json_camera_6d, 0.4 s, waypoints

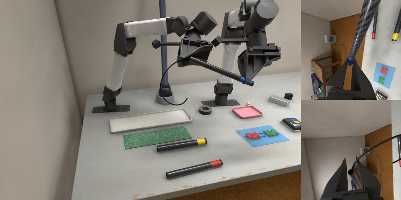R 93 -121 597, -12 66 -74, -13 73 67, 29. L 286 -62 586, -1 98 -21, -1 21 98, 15. Camera 1325, -3 -89 -46
{"right": {"position": [0.093, -0.121, 0.597], "rotation": [-0.985, -0.172, 0.000, -0.128, 0.729, 0.673], "gripper": 0.029}, "left": {"position": [0.286, -0.062, 0.586], "rotation": [-1.000, -0.010, -0.006, -0.007, 0.212, 0.977], "gripper": 0.015}}

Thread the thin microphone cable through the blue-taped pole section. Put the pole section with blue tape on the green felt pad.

{"right": {"position": [0.091, -0.110, 0.609], "rotation": [-0.942, 0.290, 0.171, 0.333, 0.734, 0.592], "gripper": 0.047}, "left": {"position": [0.286, -0.061, 0.587], "rotation": [-1.000, -0.012, 0.005, 0.003, 0.201, 0.980], "gripper": 0.006}}
